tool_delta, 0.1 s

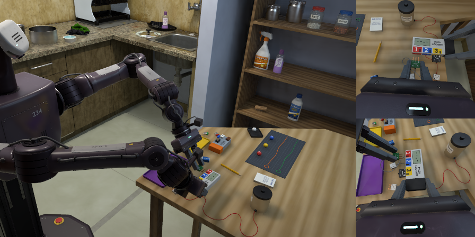R 104 672 722, 42 75 52, 78 0 -63, 51. L 115 667 838, 49 78 -39, -63 0 -78, 23. Camera 754, 3 50 87, 100 -6 0

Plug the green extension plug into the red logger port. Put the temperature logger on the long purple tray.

R500500500500500500490 L501500501500500500477
